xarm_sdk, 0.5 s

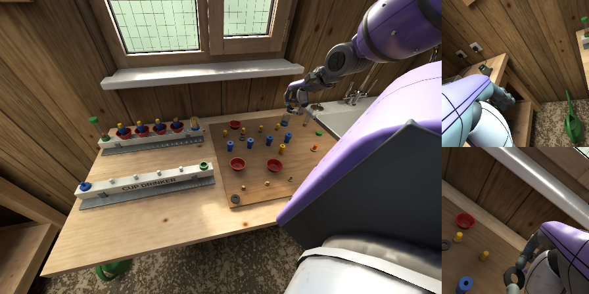R 329 -579 176, 0 0 -100, 86 -50 0, 13, tips 17 26 107, 17 65 108, 6 45 63, -10 43 55. L 399 361 341, 0 0 -100, -100 0 0, 96, tips 15 12 123, 21 -106 124, 4 -106 125, -13 -107 122. Base. Head -44 44. Camera 146 -57 474, 52 -50 -70, -69 -72 0
right.set_servo_cartesian([329.1, -579.2, 175.8, 179.9, 0.2, 59.7])
right.set_gripper_position(118)
right.move_thumb(17.3, 26.5, 107.4)
right.move_index(17.4, 64.7, 108.3)
right.move_middle(6.5, 44.8, 62.8)
right.move_ring(-10.0, 43.0, 55.3)
left.set_servo_cartesian([399.5, 360.8, 340.6, 179.9, -0.2, -90.0])
left.set_gripper_position(850)
left.move_thumb(15.1, 12.0, 123.1)
left.move_index(21.1, -105.7, 124.2)
left.move_middle(4.0, -106.2, 125.3)
left.move_ring(-12.5, -106.9, 121.5)
base.move(0.0, 0.0, 0.0)
head.move(-43.8, 44.0)

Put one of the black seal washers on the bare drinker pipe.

right.set_servo_cartesian([322.5, -575.1, 195.8, 180.1, -0.3, 66.2])
right.set_gripper_position(0)
right.move_thumb(17.6, 32.4, 104.8)
right.move_index(18.6, 56.9, 105.0)
right.move_middle(6.5, 44.9, 62.8)
right.move_ring(-10.0, 42.2, 55.8)
left.set_servo_cartesian([399.6, 360.7, 340.4, 179.9, -0.1, -90.0])
base.move(0.1, 0.1, 0.0)
